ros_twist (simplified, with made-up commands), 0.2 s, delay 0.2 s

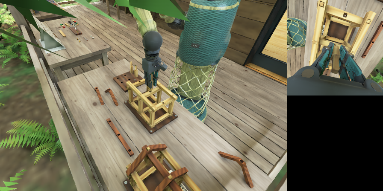R 761 -80 226, 0 0 -100, 91 -41 0, 19. Base. Camera 1336 211 743, -62 -37 -69, -50 86 0

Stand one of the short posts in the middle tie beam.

twist: {linear: {x: -0.004, y: 0.000, z: -0.053}, angular: {x: 0.00, y: 0.00, z: 0.00}}
gripper: {position: 0.010}
cmd_vel: {linear: {x: 0.000, y: 0.000}, angular: {z: 0.00}}
